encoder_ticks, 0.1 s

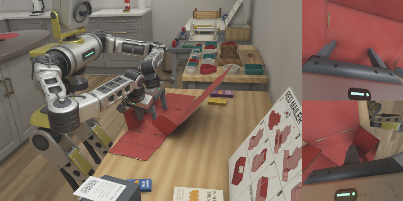R joints 72 52 -78 122 -88 74 -11, 350 -100 52, -6 40 -92, -97 17 14, 0. L joints 76 24 -87 111 -115 90 -104, 399 29 17, 21 -4 -98, -18 -98 0, 99. Torso joints 327. Base. Camera 678 -1076 570, -25 88 -40, 97 25 -5
2871,2636,1166,3438,1047,2889,1928,0,2909,2318,1062,3316,740,3067,869,99,327,0,0,2048

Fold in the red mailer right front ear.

2862,2623,1163,3448,1030,2874,1950,0,2901,2318,1055,3311,735,3058,867,100,326,0,0,2048
